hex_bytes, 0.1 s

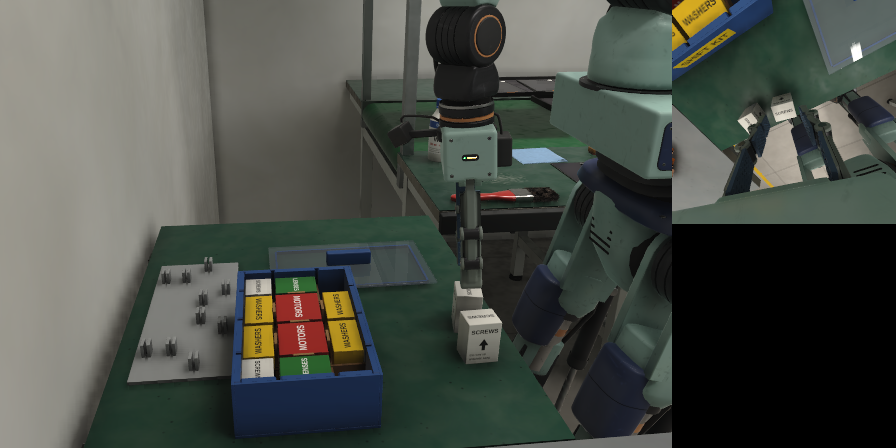R 172 360 737, 10 100 -1, 11 0 99, 54. Camera 1217, 0 39 92, 100 0 0

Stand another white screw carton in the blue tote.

8018068078008008009BB
